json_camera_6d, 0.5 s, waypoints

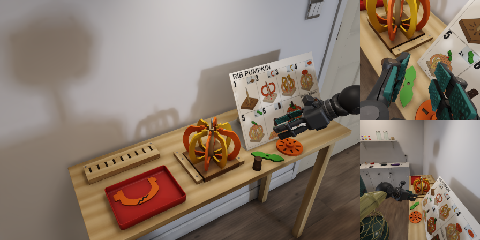R 353 26 970, -71 37 60, 37 -53 76, 43. Camera 730, -3 -82 -58
{"arm": {"position": [0.353, 0.026, 0.970], "rotation": [-0.606, -0.758, -0.240, 0.368, -0.535, 0.761], "gripper": 0.043}}

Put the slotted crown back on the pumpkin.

{"arm": {"position": [0.435, 0.044, 1.043], "rotation": [-0.620, -0.766, -0.171, 0.444, -0.522, 0.728], "gripper": 0.043}}
